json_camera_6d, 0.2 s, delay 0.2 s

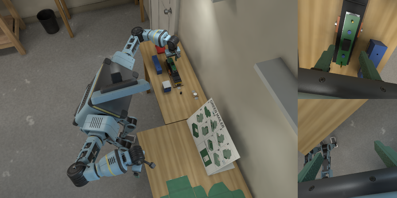R -52 383 1378, 4 51 86, -20 85 -50, 110. L 186 -311 1938, 5 51 86, -96 25 -10, 53. Base. Camera 1645, -4 -51 -86
{"right": {"position": [-0.052, 0.383, 1.378], "rotation": [0.979, 0.148, -0.137, -0.197, 0.845, -0.497], "gripper": 0.110}, "left": {"position": [0.186, -0.311, 1.938], "rotation": [0.267, 0.820, -0.507, -0.963, 0.252, -0.099], "gripper": 0.053}, "base": [0.000, 0.000, 0.000]}

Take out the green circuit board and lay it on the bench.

{"right": {"position": [-0.052, 0.383, 1.378], "rotation": [0.979, 0.148, -0.138, -0.197, 0.845, -0.496], "gripper": 0.110}, "left": {"position": [0.193, -0.295, 1.961], "rotation": [0.266, 0.820, -0.506, -0.963, 0.253, -0.096], "gripper": 0.053}, "base": [0.000, 0.000, 0.000]}
